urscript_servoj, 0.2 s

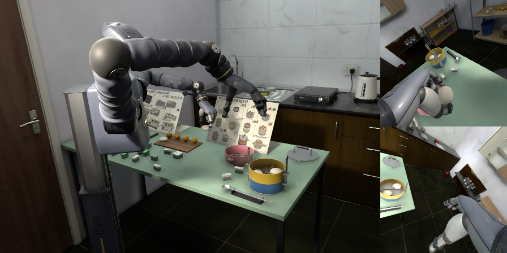R joints -6 130 26 121 105 -56 50, 463 -270 464, 0 0 -100, 100 0 0, 96, tips 15 -12 123, 21 106 124, 4 106 125, -13 107 122, -28 104 102. L joints 64 88 -76 113 116 -54 -39, 403 334 211, -15 -10 -98, -59 81 1, 30, tips 15 -15 124, 15 -76 125, 6 -43 69, -10 -41 61, -21 -40 55. Torso joints 769. Base. Camera 246 -1203 764, 5 94 -33, 100 -7 -7
servoj([-0.1075, 2.2714, 0.4514, 2.1130, 1.8281, -0.9748, 0.8751]) # right
rq_move(0) # right
set_thumb([0.015, -0.012, 0.123]) # right
set_index([0.021, 0.106, 0.124]) # right
set_middle([0.004, 0.106, 0.125]) # right
set_ring([-0.013, 0.107, 0.122]) # right
set_little([-0.028, 0.104, 0.102]) # right
servoj([1.1228, 1.5446, -1.3335, 1.9661, 2.0192, -0.9401, -0.6821]) # left
rq_move(176) # left
set_thumb([0.015, -0.015, 0.124]) # left
set_index([0.015, -0.076, 0.125]) # left
set_middle([0.006, -0.043, 0.069]) # left
set_ring([-0.010, -0.041, 0.061]) # left
set_little([-0.021, -0.040, 0.055]) # left
set_torso([0.769])
set_base([0.000, 0.000, 0.0000])

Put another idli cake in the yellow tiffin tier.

servoj([-0.1086, 2.2703, 0.4499, 2.1139, 1.8260, -0.9729, 0.8759]) # right
servoj([1.2302, 1.4368, -1.3941, 2.0131, 1.8354, -0.8676, -0.3340]) # left
rq_move(215) # left
set_thumb([0.015, -0.019, 0.124]) # left
set_index([0.015, -0.073, 0.125]) # left
set_middle([0.006, -0.043, 0.070]) # left
set_ring([-0.010, -0.041, 0.062]) # left
set_base([0.000, 0.000, 0.0001])
